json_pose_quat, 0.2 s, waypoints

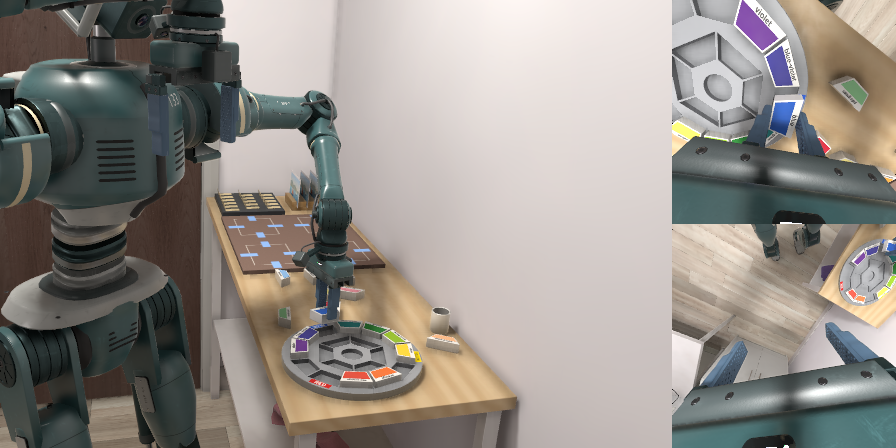R 336 -105 503, 0 0 -100, 0 100 0, 110. L 260 357 68, 0 -1 -100, -91 42 -1, 33. Base. Camera 940 -722 683, -50 81 -32, 83 55 7
{"right": {"position": [0.336, -0.105, 0.503], "rotation": [0.000, 0.000, 1.000, 0.000], "gripper": 0.110}, "left": {"position": [0.260, 0.357, 0.068], "rotation": [0.002, 0.540, -0.842, 0.005], "gripper": 0.033}, "base": [0.000, 0.000, 0.000]}

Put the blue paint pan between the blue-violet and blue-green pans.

{"right": {"position": [0.337, -0.105, 0.503]}, "left": {"position": [0.260, 0.357, 0.063], "rotation": [0.000, 0.540, -0.842, 0.005], "gripper": 0.028}}
